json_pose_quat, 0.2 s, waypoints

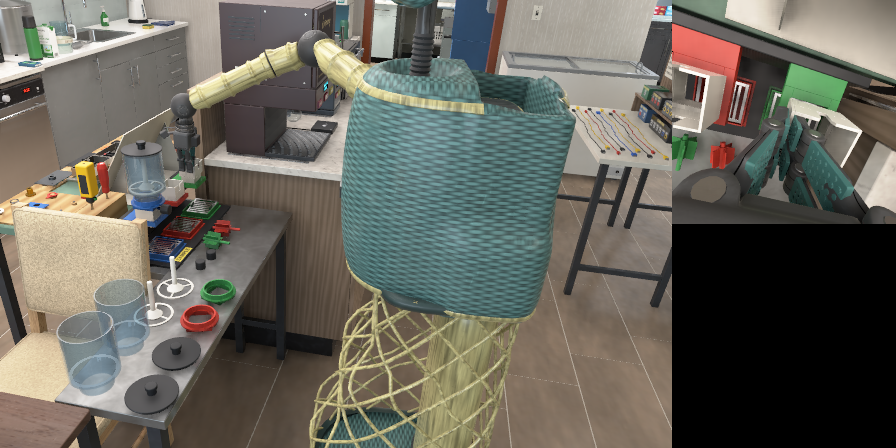R 801 -610 205, 7 -10 -99, -10 -99 9, 2. Base. Camera 126 1157 952, 6 -88 -46, -99 -10 4
{"arm": {"position": [0.801, -0.610, 0.205], "rotation": [0.046, 0.997, -0.050, 0.038], "gripper": 0.002}, "base": [0.000, 0.000, 0.000]}

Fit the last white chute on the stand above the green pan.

{"arm": {"position": [0.803, -0.613, 0.197], "rotation": [0.031, 0.998, -0.053, 0.021], "gripper": 0.000}}
